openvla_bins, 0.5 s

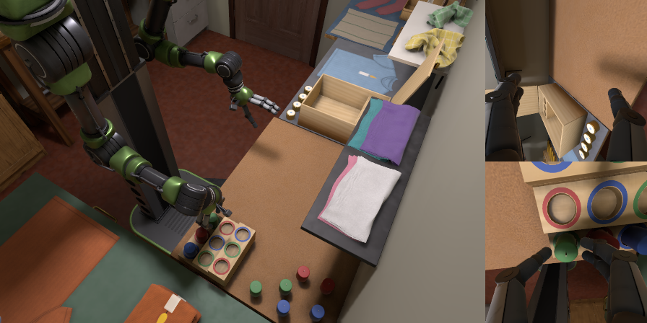R -102 189 1126, 1 59 81, -54 68 -49, 44, tips 0 -31 146, 12 29 147, -12 32 147. L 82 -165 1245, 72 66 18, -46 27 84, 126, tips 0 75 145, 12 -75 147, -12 -74 147. Base. Camera 1909, -1 -59 -81

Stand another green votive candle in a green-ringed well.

155 145 79 119 147 136 88 128 128 128 128 128 128 128 127 128 128 128 128 128 128 128 255 128 128 128 128 128 128 128 128 128 128 128 128
